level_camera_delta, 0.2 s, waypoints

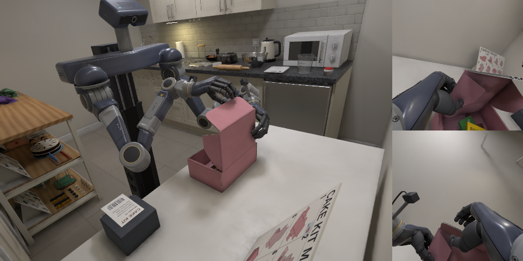R 95 266 766, 75 60 -27, 48 -78 -39, 34, tips 15 23 124, 21 71 125, 4 72 125, -13 72 122, -27 74 110. L 162 396 739, -59 47 -66, -73 4 68, 10, tips 15 -37 124, 21 -62 125, 4 -62 125, -13 -63 122, -27 -65 109. Base. Camera 546, -5 45 89, 99 11 0

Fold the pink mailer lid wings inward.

R494491504503505504512t500494500i500506500m500506500r500506500l500506500 L497500503500500500510t500509500i500493500m500493500r500493500l500493500 B500500500
